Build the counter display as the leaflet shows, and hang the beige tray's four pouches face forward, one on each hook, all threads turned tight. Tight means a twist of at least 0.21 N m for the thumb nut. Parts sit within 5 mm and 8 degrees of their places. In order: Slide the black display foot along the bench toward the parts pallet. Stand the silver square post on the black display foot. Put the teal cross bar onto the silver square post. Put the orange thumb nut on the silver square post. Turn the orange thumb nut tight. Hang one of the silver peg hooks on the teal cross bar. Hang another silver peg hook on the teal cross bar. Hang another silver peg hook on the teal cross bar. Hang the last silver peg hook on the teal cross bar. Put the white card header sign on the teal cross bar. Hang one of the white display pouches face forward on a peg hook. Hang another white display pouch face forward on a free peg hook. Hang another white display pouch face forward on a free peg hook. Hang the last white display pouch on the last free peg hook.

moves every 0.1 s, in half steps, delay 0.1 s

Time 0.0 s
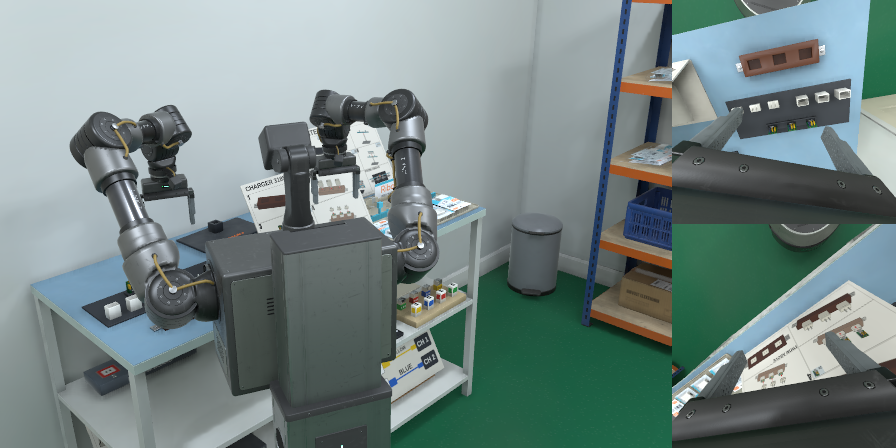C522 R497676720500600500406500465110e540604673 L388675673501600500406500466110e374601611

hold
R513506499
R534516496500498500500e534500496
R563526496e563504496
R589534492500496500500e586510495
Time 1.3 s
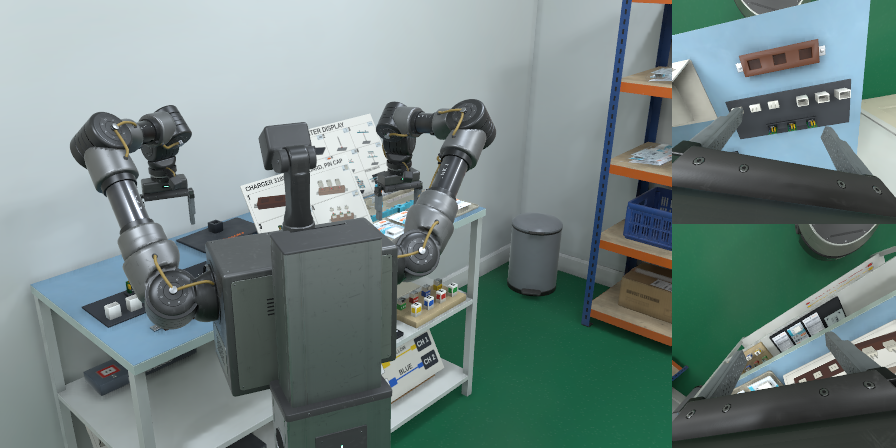C522 R546687713499600500409499458110e583611664 L389675673501600500406500466110e374601611

R542500490500498498500
hold
hold
hold
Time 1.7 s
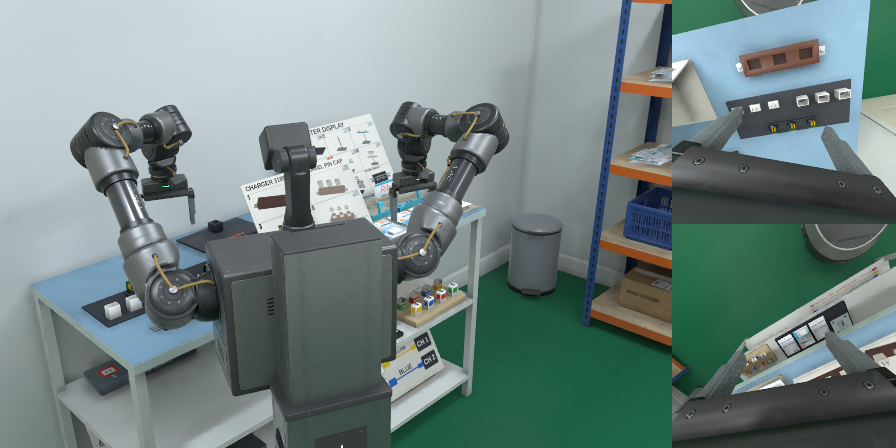C522 R551687712500600500410500457110e587612662 L388675673501600500406500466110e374601611

hold
R500498500 L500498500
R500492498e498490500 L500492500e500492500
R500478498e498476500 L500478498e500478500
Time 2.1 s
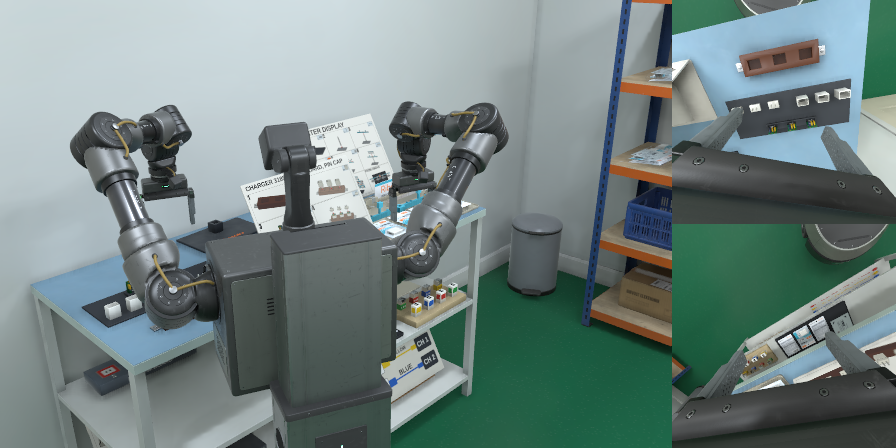C522 R551686712500600500410500457110e587611661 L388675673501600500406500466110e374601611

R500464500e500464500 L500464498e498464500
R500452500e498456501 L500452498e500456500
R500442500e496450499 L500442500e506450500
R500446500e496450499 L500446500e504450499
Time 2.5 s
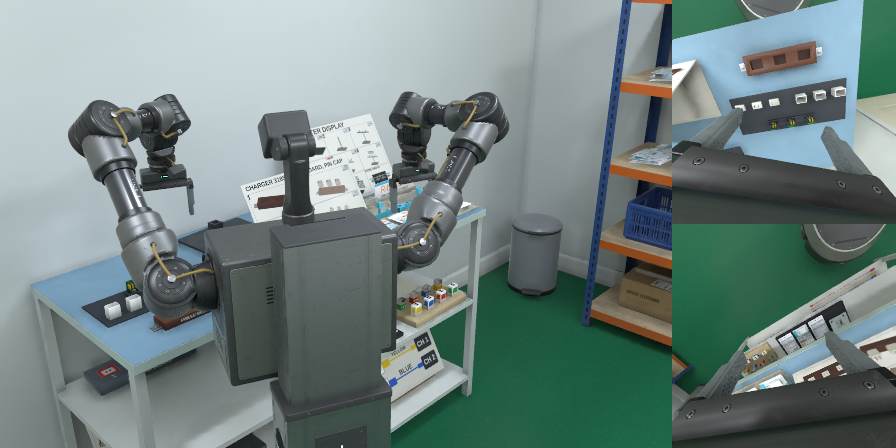C522 R551677712500600500410500457110e586602661 L389665673501600500406501466110e374592610

R500454500e498454500 L500454500e502454500
R500458498e500456502 L498458500e498456500
R500454500e500454500 L498454500e500454500
R500454500e500454500 L500454500e500454500
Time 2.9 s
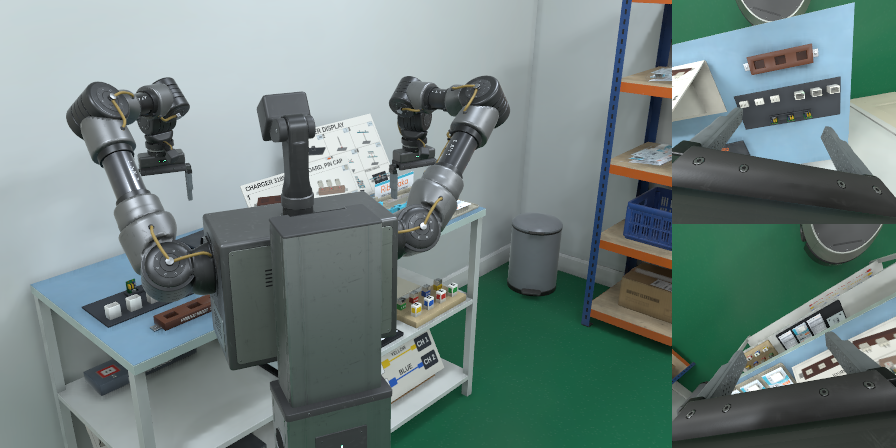C522 R551668712500600500410500457110e586593661 L388656673501600500406500466110e375583610

R500456500e500456502 L500456500e500456500
R500456498e500456502 L500456500e500456500
R500454500e500456500 L500454500e500456500
R498458500e500456500 L500458500e500456500
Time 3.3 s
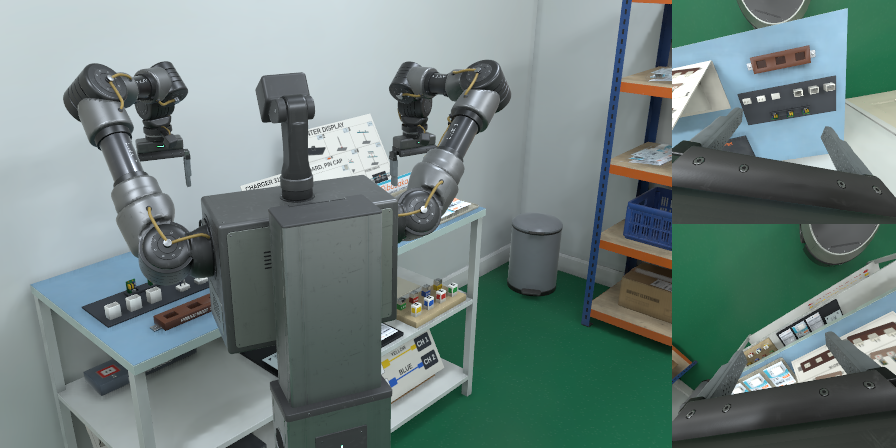C522 R551659712500600500410500457110e586584661 L388647673501600500406500466110e375574610

R498460500e500458502 L500460500e498458500
R500468498e501462502 L500468498e493462502
R500478500e503472503 L500478500e493472502
L500492500
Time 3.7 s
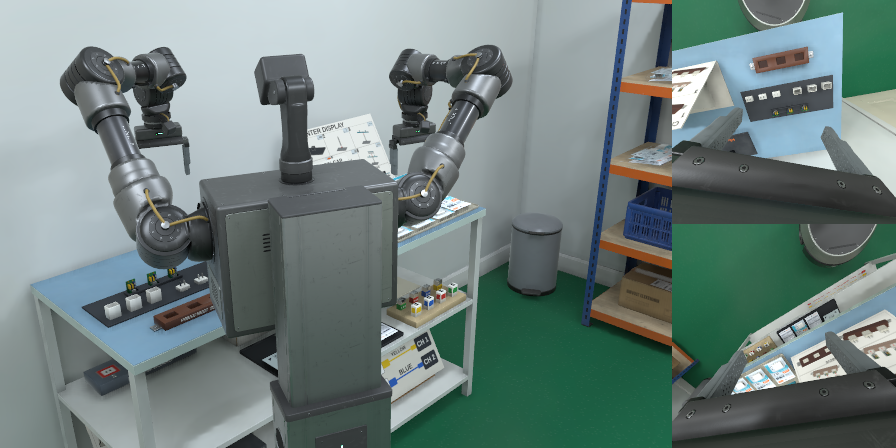C522 R551652712500600500410500457110e587576661 L389640673501600500406501466110e374566611

hold
hold
hold
hold
hold
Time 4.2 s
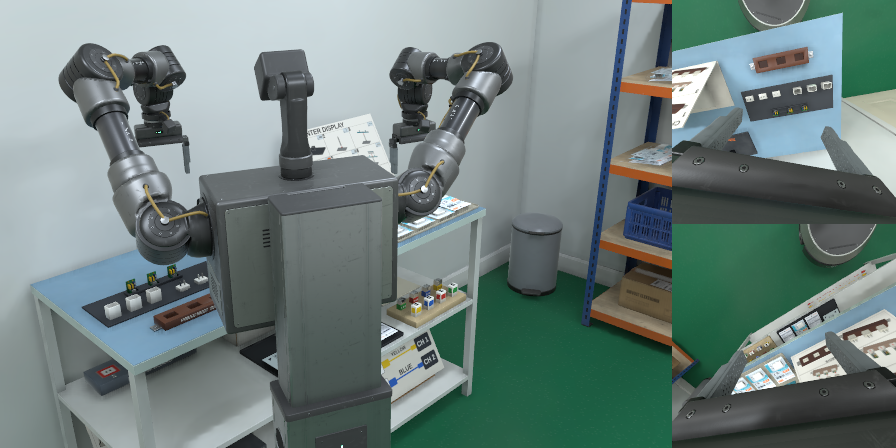C522 R551652712500600500410500457110e587576662 L389640673501600500406500466110e374566611

B500500502
B500500506
B500500512
B500500517
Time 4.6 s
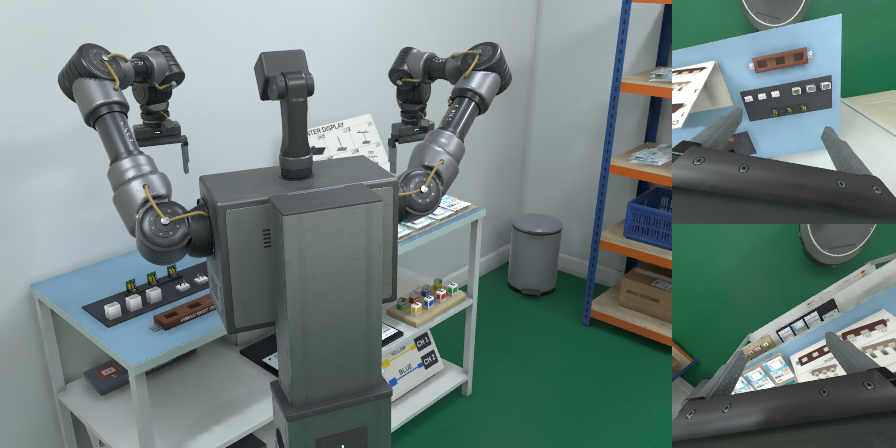C522 R549652713500600500410500455110e585576663 L387640671500600500406500465110e373566609

B500500522
L497500497 B500500527
B500500532
B500500536
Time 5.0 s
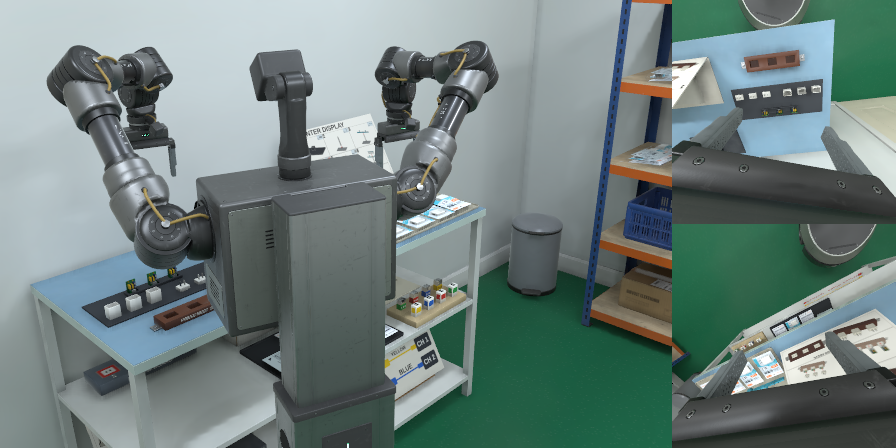C522 R537652717500600500414500449110e577576671 L379640663501600500409500458110e370566600

R498498500 B499500540
B499500546
R498498500 B500500550
B500500554
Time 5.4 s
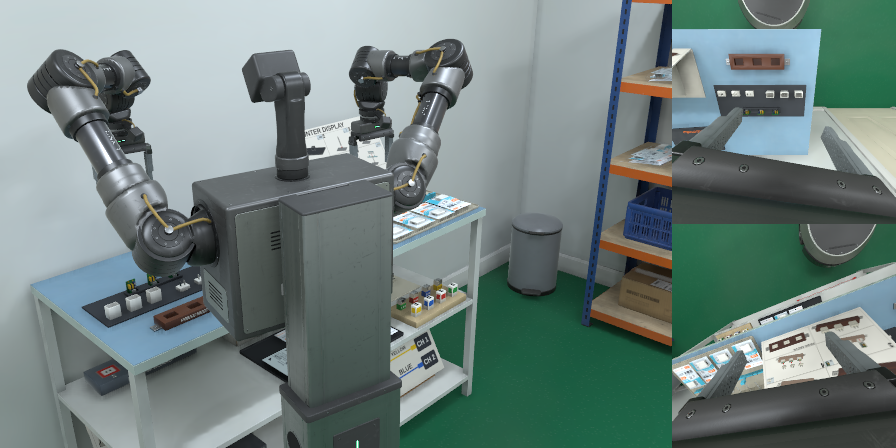C522 R516652723500600500421500438110e562576682 L367640649501600500416500446110e366566585

L498500500 B500500557
R498500500500498500500 B500500561
B500500565
B499500569
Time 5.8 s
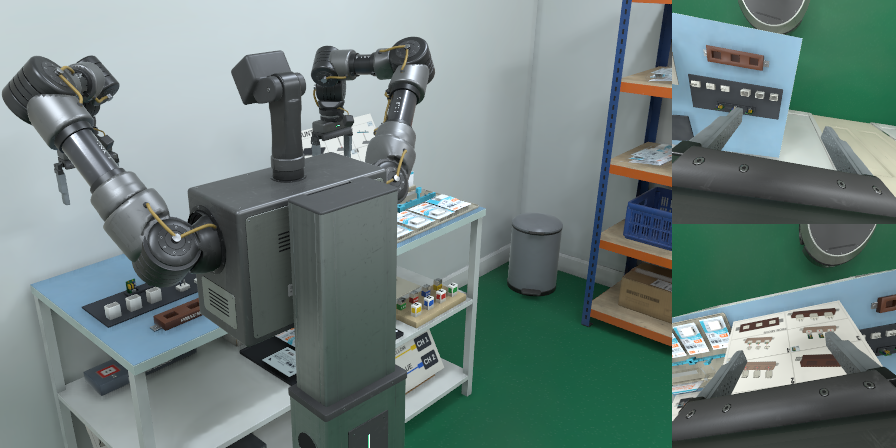C522 R487652726500600500434500425110e540576694 L353640627501600500426500432110e364566564

L499500498 B499500572
B500500575
B500500578
R498500500 B499500580
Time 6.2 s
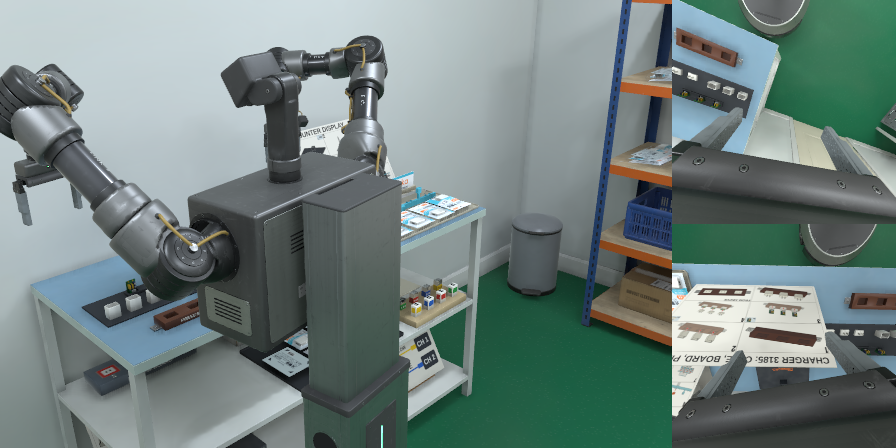C522 R452652723500600500452500412110e510576703 L342640597501600500443500418110e366566538

B499500582
L501498496 B500500584
B500500586
B499500588
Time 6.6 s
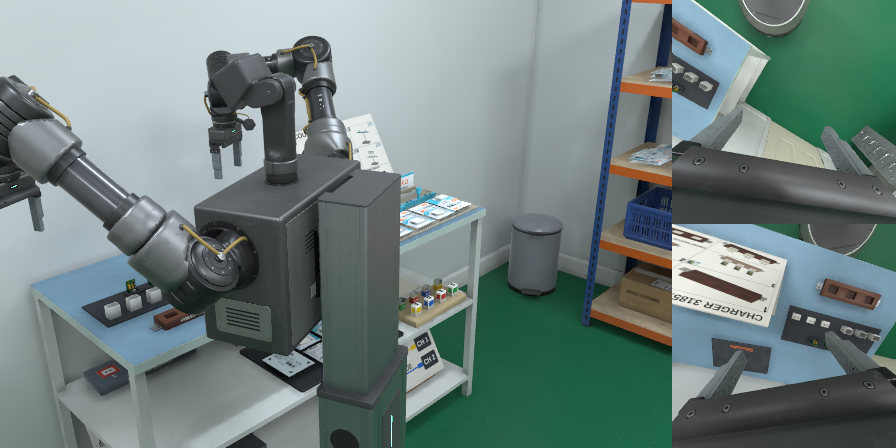C522 R413652710500600500475500403110e475576705 L338640561501600500465500406110e376566509

B499500588
B500500590
B500500590
B500500591
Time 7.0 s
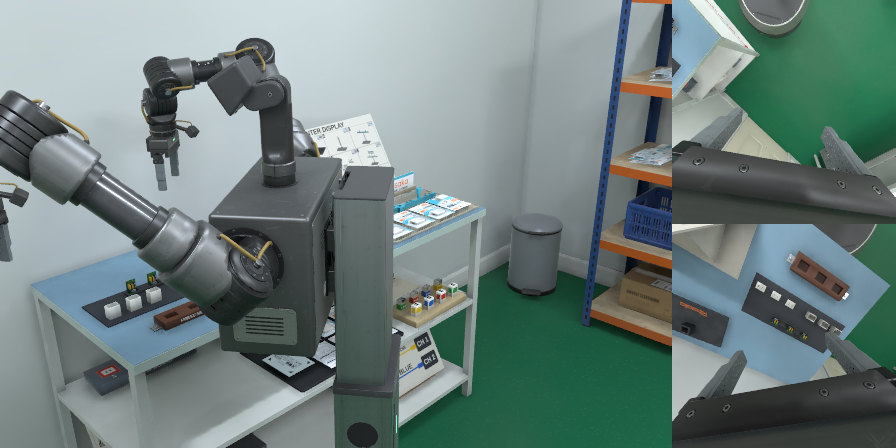C522 R378652687500600500501500400110e438576698 L343640523501600500490500401110e393566483

B499500590
B499500590
B499500589
B500500588
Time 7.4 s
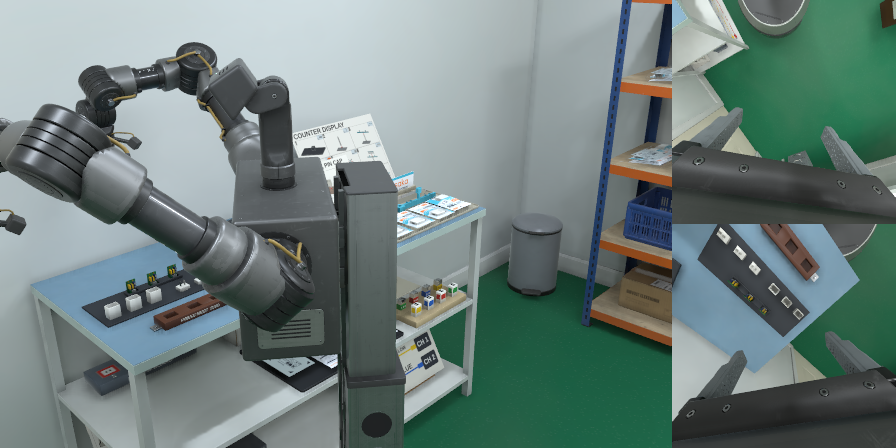C522 R349652655500600500527500404110e405576681 L359640488500600501516501401110e417566462

B500500587
B500500585
B499500584
B499500581
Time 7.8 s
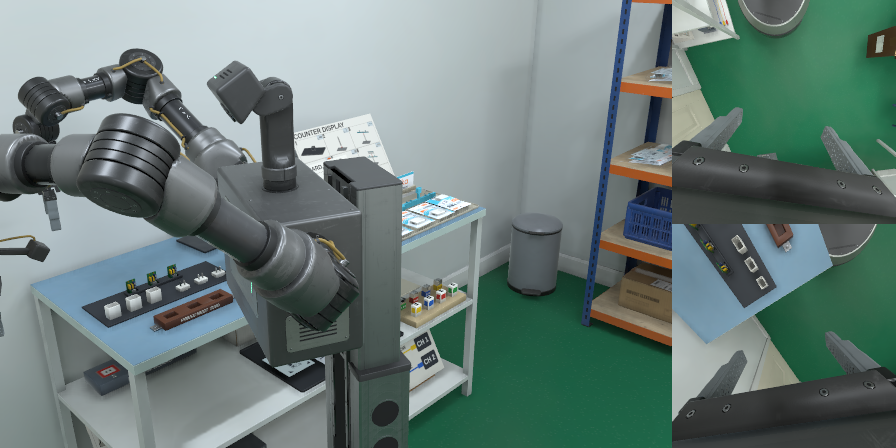C522 R330652618500600500550500413110e378576658 L381640459500600501540501409110e444566449

B499500580
B500500577
L500500502 B500500573
B500500570
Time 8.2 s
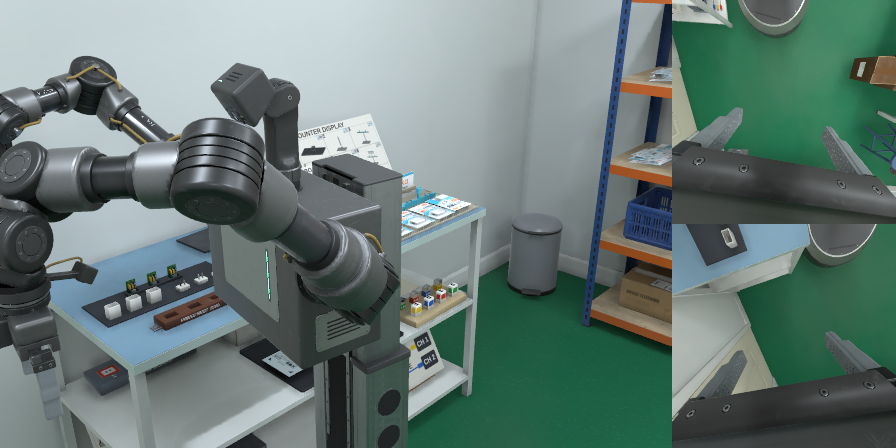C522 R322652582500600500568500427110e359576631 L407640438500600501560501420110e471566443

B500500568
B500500565
B499500562
B499500557
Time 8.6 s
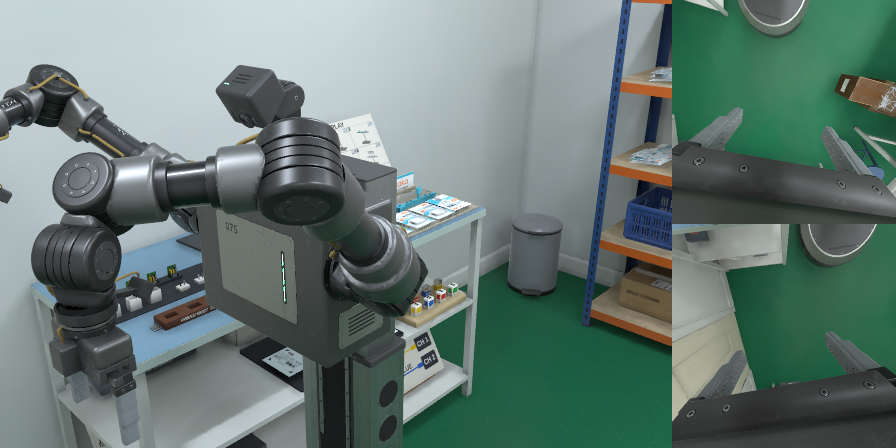C522 R321652551500600500581500441110e348576606 L432640426500600501574501433110e494566443

B500500552
R499500504 B500500548
L498500501 B500500544
B500500541
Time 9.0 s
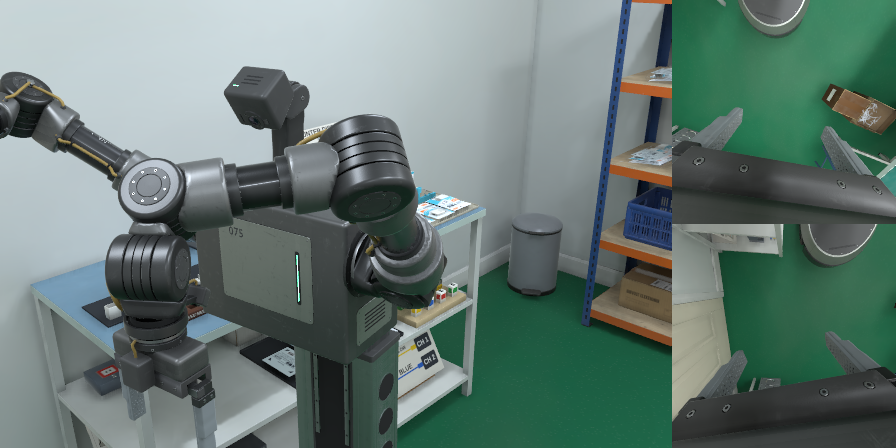C522 R324652527500600500589500454110e343576586 L452640420500600501583501444110e511566445

B500500535
B499500530
B499500525
L498498501 B500500520
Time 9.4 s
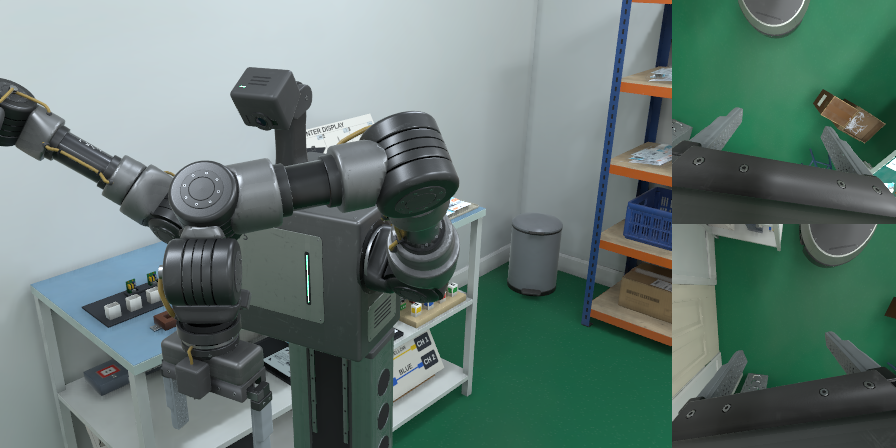C522 R328652513500600500593500462110e342576573 L466640418500600501588501452110e522566448

R499500504 B500500516
R499500504500502500500 B500500511
R500500502 B500500506
B498500500
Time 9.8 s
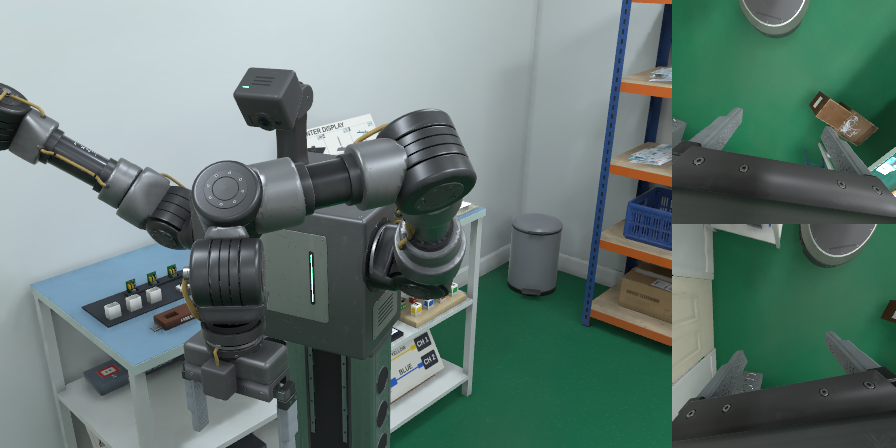C522 R330652508500600500594500465110e341576569 L470640417500600501589501455110e525566450

B490500493
B480500485
B470501479
R503496511 L501494511 B461501473
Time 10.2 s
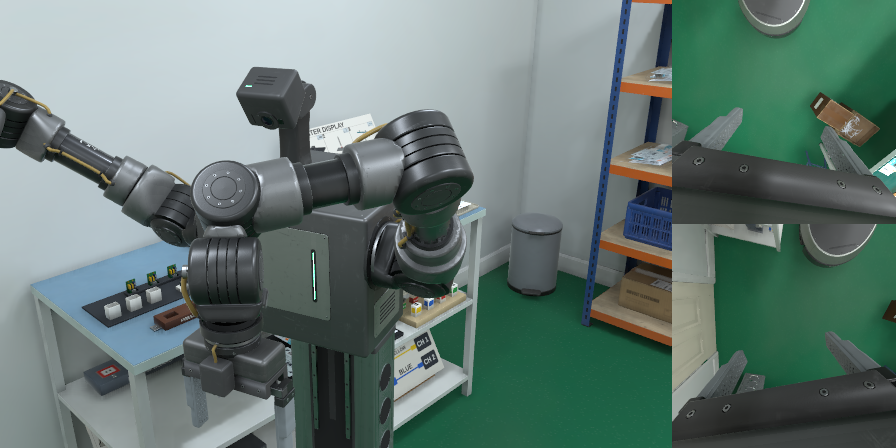C522 R331652519500600500592500461110e345576580 L468641424500600501588501452110e525566455

B452502468
B445502463
R501498502 B439502459
L501498502 B434503457
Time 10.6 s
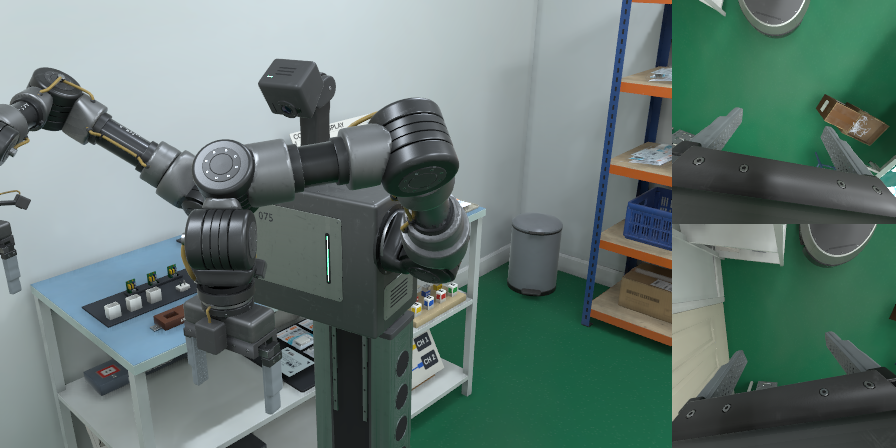C522 R338652556500600500588500452110e358576615 L464640446500600501582500443110e524566471

B431503454
R503498505 B430503453
B428503453
B431503454
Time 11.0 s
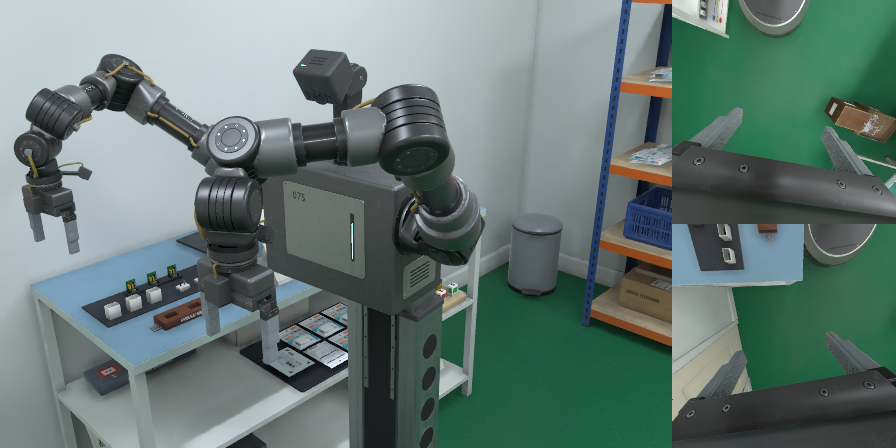C522 R354652603500600500580500440110e382576657 L463640476500600501574500432110e525566492

R502498499 B434503456
B438503458
B444502463
B452501470
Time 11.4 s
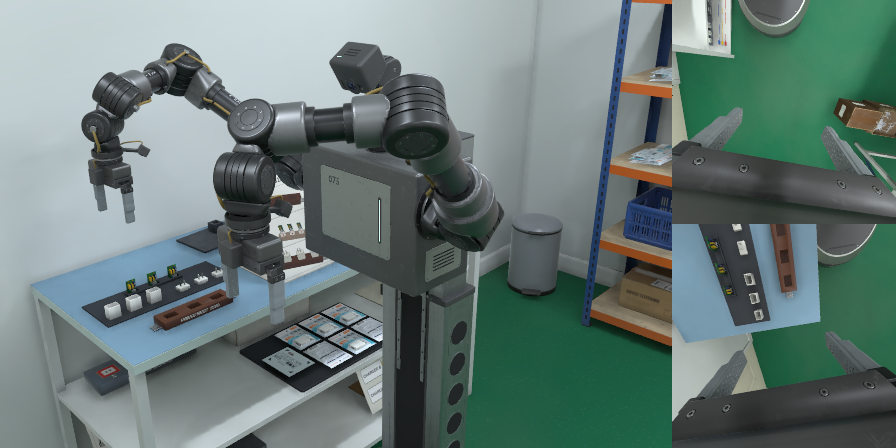C522 R373652642500600500572500431110e407576692 L466640503500600500565500424110e529566510

B460501474
B469501478
R495502495 L497504495 B478501485
R495502495 L499502496 B489500493
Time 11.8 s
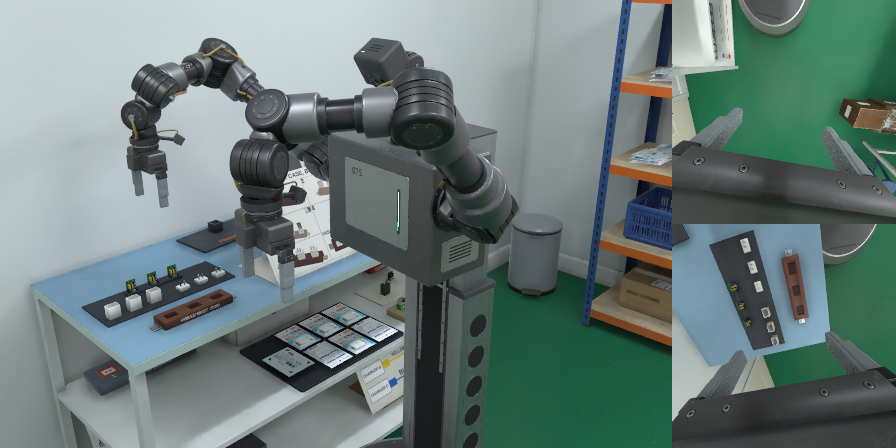C522 R385652660500600500567500426110e422576709 L469640516500600500560500420110e532566520

hold
hold
hold
hold
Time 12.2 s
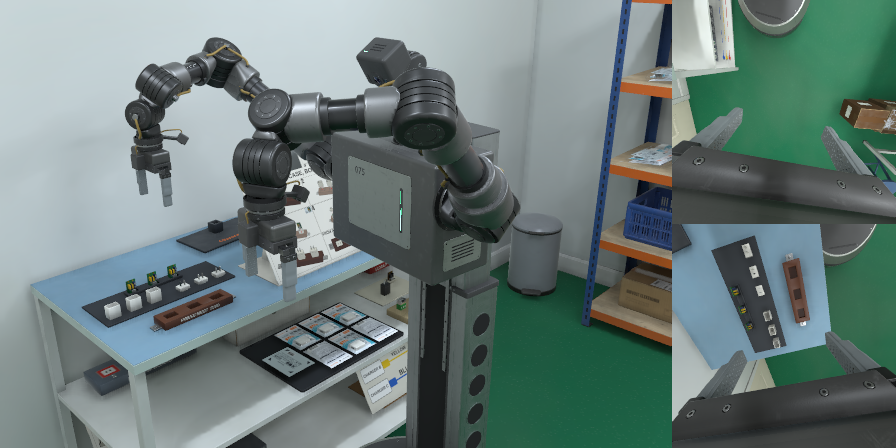C522 R385652660500600500567500426110e423576709 L469641515500600501560501420110e533566520

hold
hold
hold
L499502498
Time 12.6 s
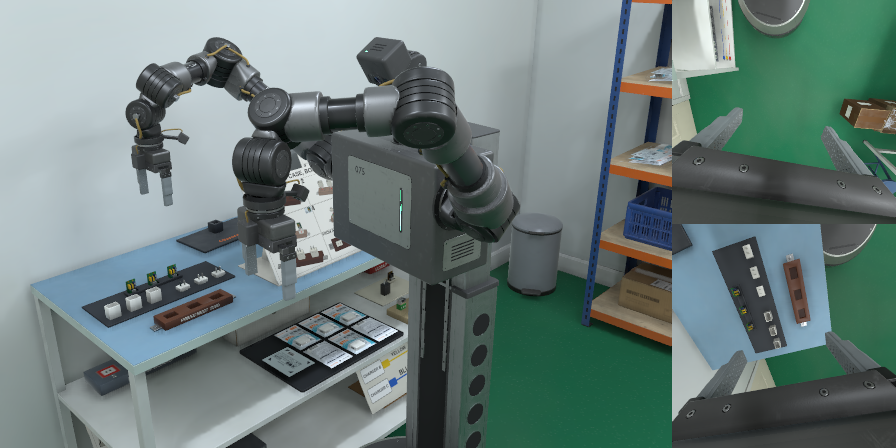C522 R385652661500600500567500426110e423576710 L469640516500600501559500419110e533566520

hold
hold
R485518502500498500500
R466538504
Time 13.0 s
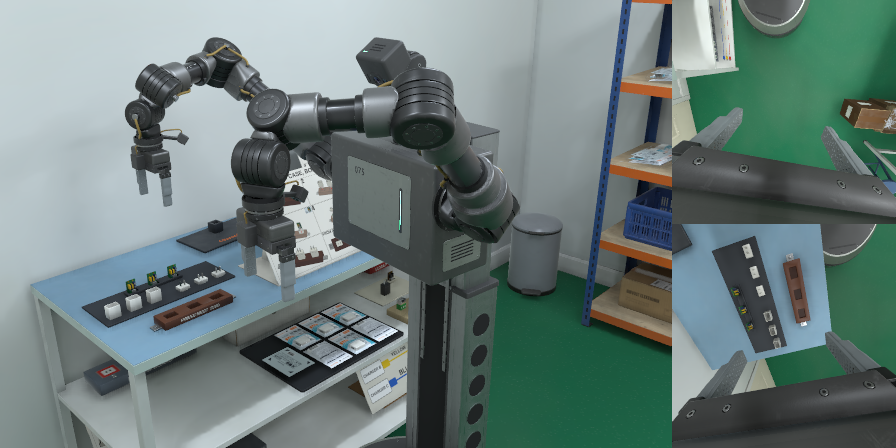C522 R384653661500600500568500426110e422577709 L469640516500600501559500419110e533566520

R446564509500496500500
R434580516500496500500
R433590528
R440592540500498502500
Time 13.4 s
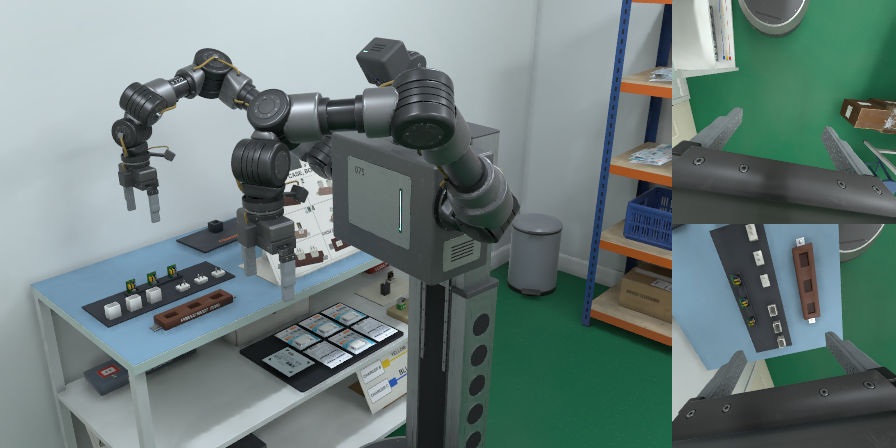C522 R372668664501600500569500428110e416585706 L469640516500600501559500419110e533566520

R449590553500498502500e470574521
R455586563e473586532
R461584573e479588540
R467582578500498502500e490574541
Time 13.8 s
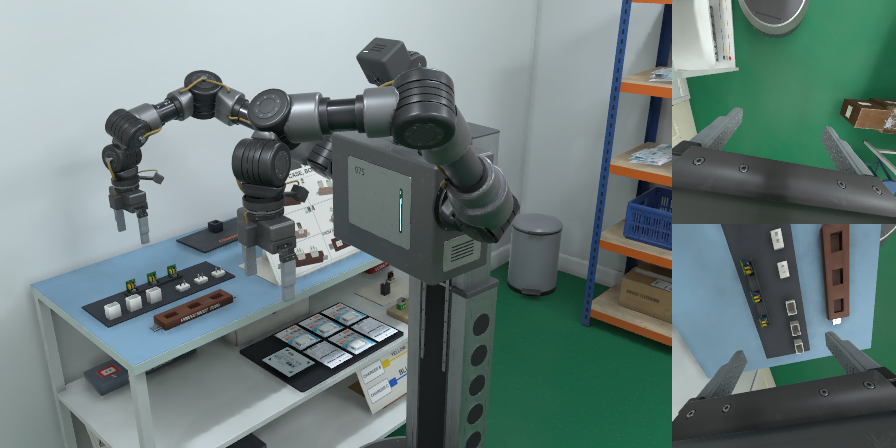C522 R363685675500600500570500428110e410601711 L469640516500600501559501419110e533566520

R478578587e499562545
R487570592e506558549
R494562597e513556555
R501556599500498500500e519552556
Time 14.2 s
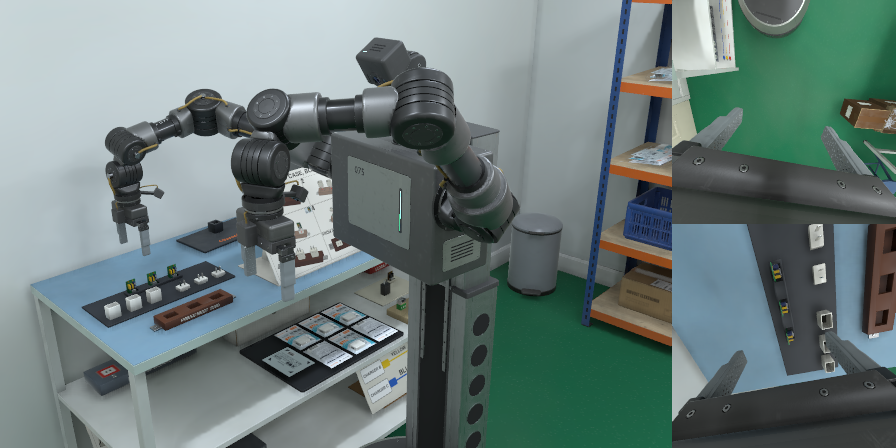C522 R359700693500600500570500429110e411613721 L469640516500600501559501419110e533566520

R509552603e526548560
R514546605e530548561
R522538607e537536563
R530532609502498500500e540534562
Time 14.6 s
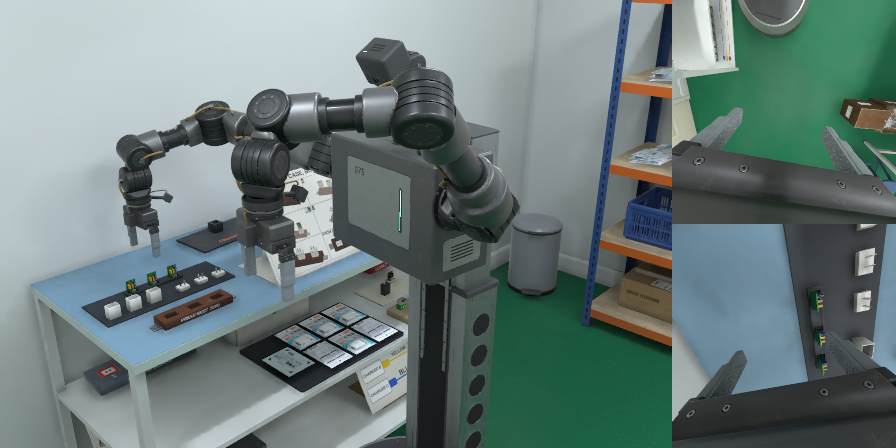C522 R361710715500600500571500430110e416622733 L469640516500600501559500419110e533566520

R534528608
R540524609
R543520606
R549514608500498500500
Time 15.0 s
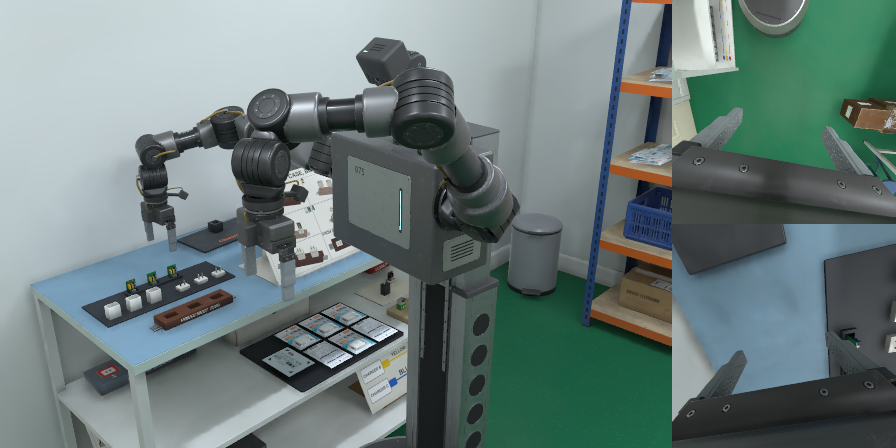C522 R368715737500600500572500430110e425629745 L469640516500600501559500419110e533566520

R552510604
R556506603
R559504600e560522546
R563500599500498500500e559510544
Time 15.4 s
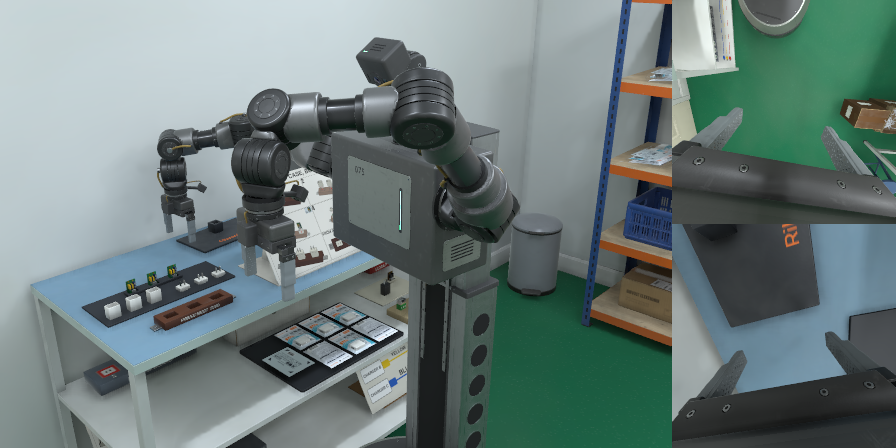C522 R378717758500600499573500431110e437635755 L469640516500600501559500419110e533566520

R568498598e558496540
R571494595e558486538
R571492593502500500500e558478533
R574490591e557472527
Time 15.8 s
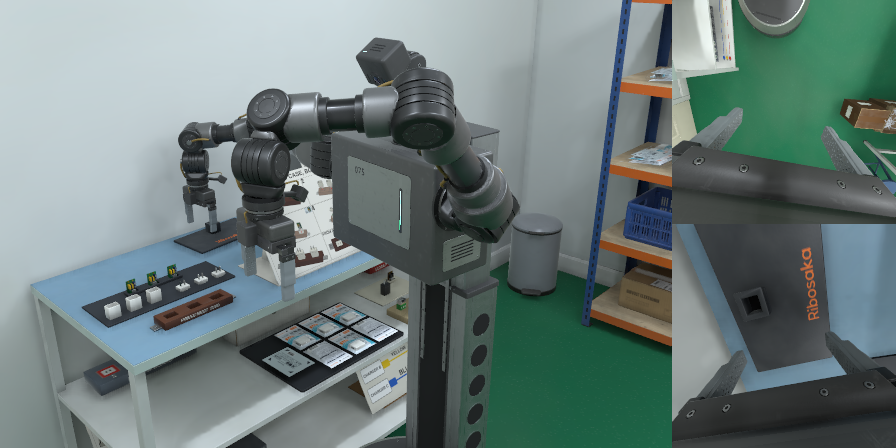C522 R392716778500600500573500432110e448632763 L469640516500600501559500419110e533566520

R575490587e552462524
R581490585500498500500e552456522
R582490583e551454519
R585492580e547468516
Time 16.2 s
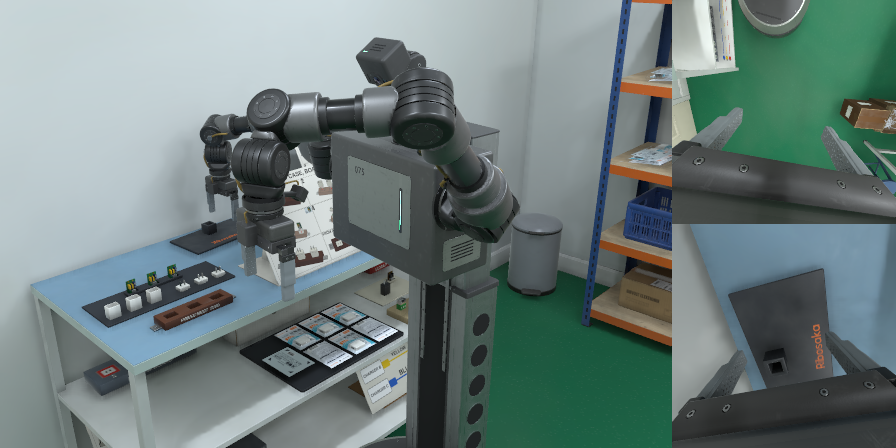C522 R407714795500600500574500433110e458624768 L469640516500600501559500419110e533566520

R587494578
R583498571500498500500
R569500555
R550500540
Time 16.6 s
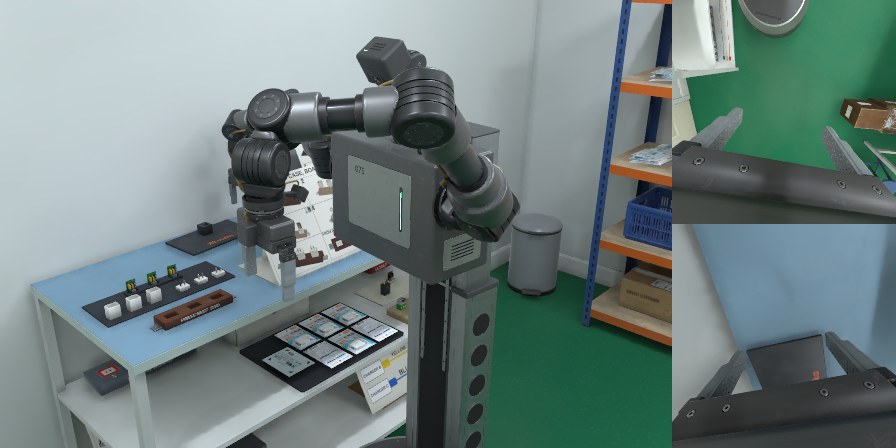C522 R423713810500600499575500434110e466622770 L469640516500600501559500419110e533566520

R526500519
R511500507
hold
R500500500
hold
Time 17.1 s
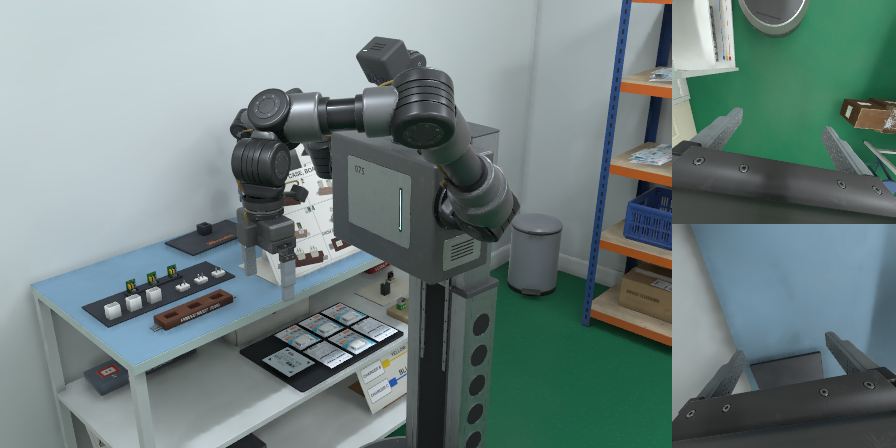C522 R427713813500600500575500434110e468622771 L469640516500600501559500419110e533566520

hold
R489510493
R477522486
R466532481
R464536480502502500500
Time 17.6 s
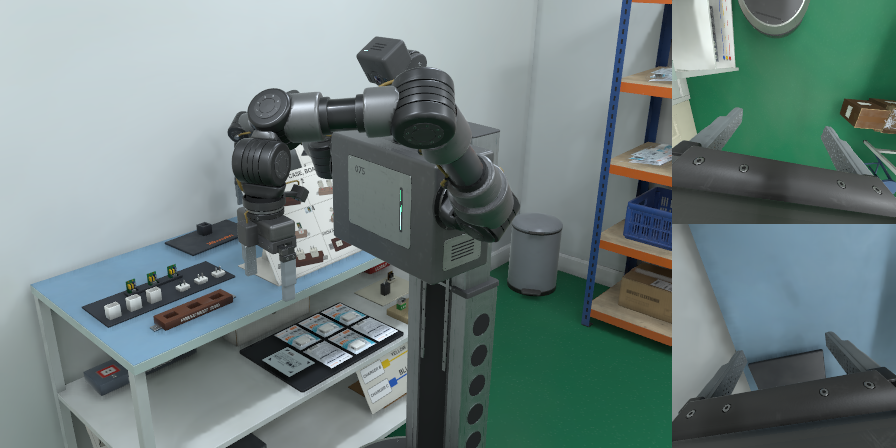C522 R423717810500600500575500433110e465624770 L469640516500600501559500419110e533566520

R468540481
R477540486
R485538492
R495534497
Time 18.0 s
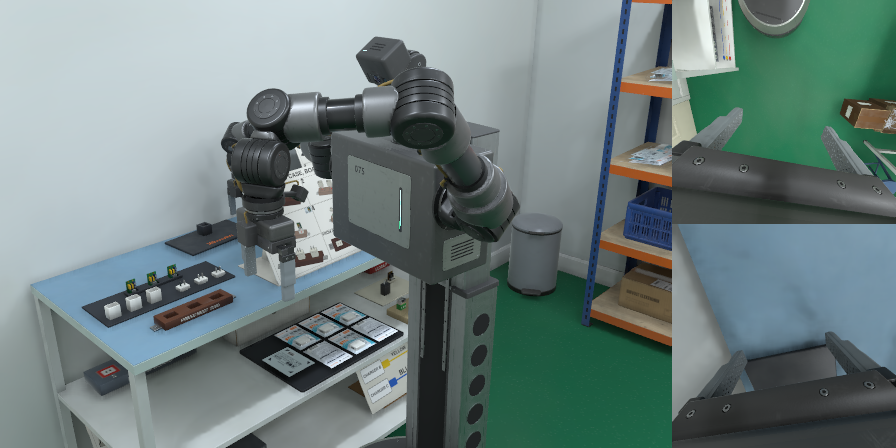C522 R418725807500600500574500433110e460629769 L469640516500600501559500419110e533566520

R498520500
hold
hold
hold
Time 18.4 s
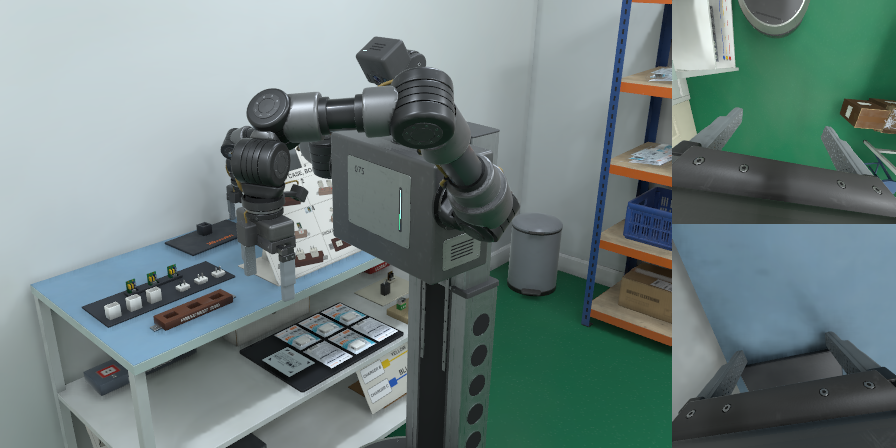C522 R418728807500600500574500433110e459630768 L469640516500600501559500419110e533566520

hold
R500502500
R500504500
R500508498
R500508498
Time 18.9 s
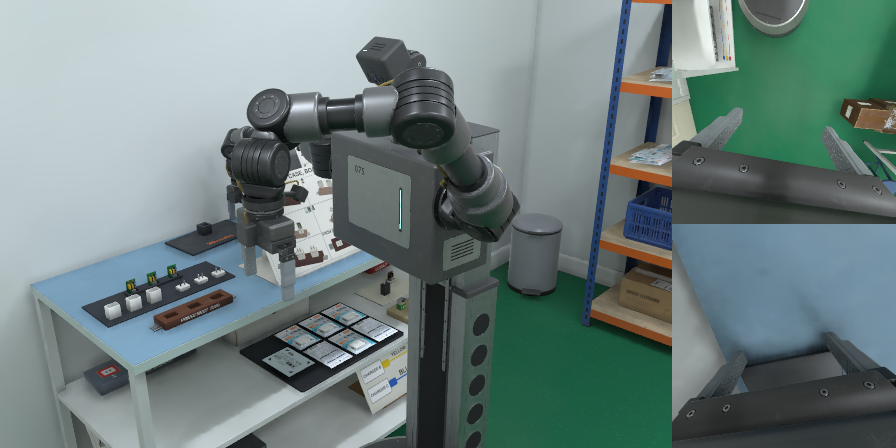C522 R418728807500600500574501433110e459631768 L469640516500600501559500419110e533566520

R500510500
R500510500
R500510500
R500500500
